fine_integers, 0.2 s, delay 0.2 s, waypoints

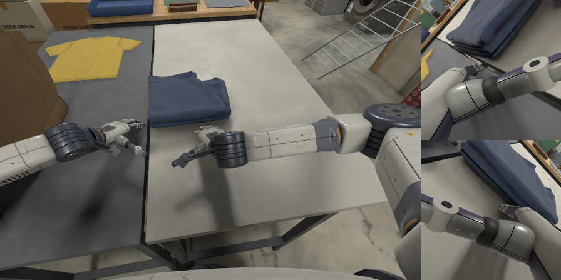R 477 -10 1, 10 3 -99, 95 28 10, 96, tips 122 1 31, 25 134 107, 4 140 114, -16 134 108, -36 119 90. L 524 248 -4, 13 -4 -99, -94 33 -14, 96, tips 122 -3 32, 25 -133 108, 4 -139 114, -15 -134 108, -35 -118 91. Base. Head -3 52. Camera 125 -4 518, 62 -3 -78, -5 -100 0
47673,-974,95,18422,24641,1208,9600,12208,118,3148,2472,13413,10721,364,13955,11402,-1566,13358,10803,-3551,11934,9001,52424,24811,-434,-17714,24934,-1696,9600,12244,-253,3238,2459,-13325,10784,373,-13949,11390,-1528,-13356,10803,-3492,-11805,9106,0,0,0,-502,9013

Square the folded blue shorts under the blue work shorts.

49287,1804,-96,18103,24888,1221,9600,12253,106,3092,2489,13489,10688,364,13938,11414,-1560,13355,10807,-3520,11782,9173,52441,24847,-439,-17713,24935,-1702,9600,12178,-50,3177,2504,-13296,10806,380,-13929,11419,-1527,-13271,10885,-3492,-11868,9163,4,-87,-4,-413,9008
